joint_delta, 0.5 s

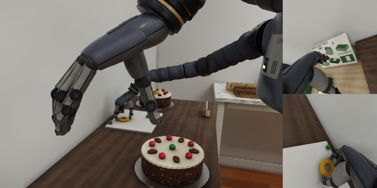R joints 50 48 -56 60 85 -46 -32, 642 -373 25, 0 0 -100, 87 50 0, 35, tips 15 13 125, 15 81 126, 6 43 72, -10 40 64, -22 39 58. L joints 66 86 -47 123 70 -85 53, 457 405 330, 0 0 -100, -95 -31 0, 96, tips 15 12 123, 21 -106 124, 4 -106 125, -13 -107 122, -28 -104 102. Torso joints 792. Base. Camera 371 680 440, 16 -95 -26, -98 -17 1

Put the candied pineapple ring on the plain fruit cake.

R511531500570483473545484t500506499i500494499m500500495r500500496l501501497 L500501500500500501500500
